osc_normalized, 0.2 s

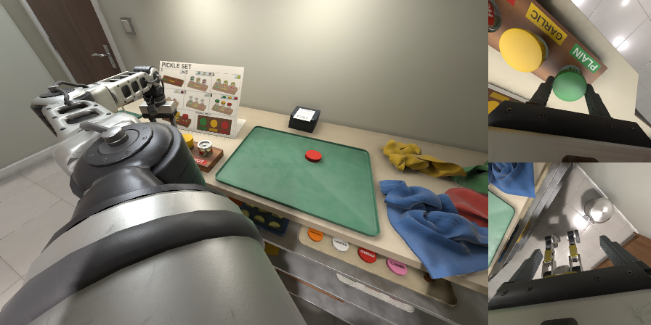R 372 -158 315, 0 0 -100, 0 -100 0, 110. L 77 743 75, 1 1 -100, -90 44 0, 58. Base. Head 63 42. Camera 78 72 441, 34 66 -66, 89 -46 0

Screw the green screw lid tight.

[0.000, 0.000, 0.000, 0.000, 0.000, 0.000, -1.00, -0.001, -0.006, -0.001, -0.012, 0.006, 0.014, -0.26, 0.000, 0.000, 0.000, 0.000, 0.000]
